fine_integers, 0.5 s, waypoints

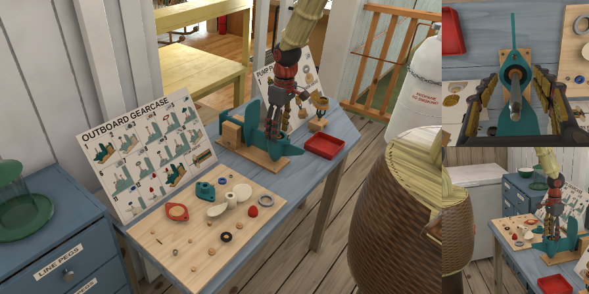R 580 -30 149, 0 0 -100, -24 97 0, 70. Base. Camera -74 652 764, 67 -45 -60, -56 -83 0
58032,-3038,14904,3763,-31136,39,6996,0,0,0

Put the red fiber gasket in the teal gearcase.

58045,-3069,17931,3765,-31138,43,7764,-5,0,2
